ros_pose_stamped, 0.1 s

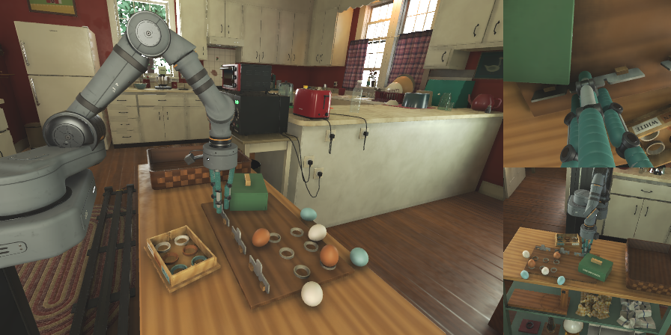R 489 83 43, 0 0 -100, 48 -88 0, 23. Base. Camera 277 -580 434, 40 85 -35, 91 -42 4
pose: {position: {x: 0.4894, y: 0.0828, z: 0.0432}, orientation: {x: -0.968, y: -0.250, z: 0.002, w: 0.001}}
gripper: {position: 0.0228}
base: {forward: 0.0000, left: 0.0000, turn_left: 0.000}

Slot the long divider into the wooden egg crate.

pose: {position: {x: 0.4886, y: 0.0822, z: 0.0382}, orientation: {x: -0.968, y: -0.249, z: 0.001, w: 0.000}}
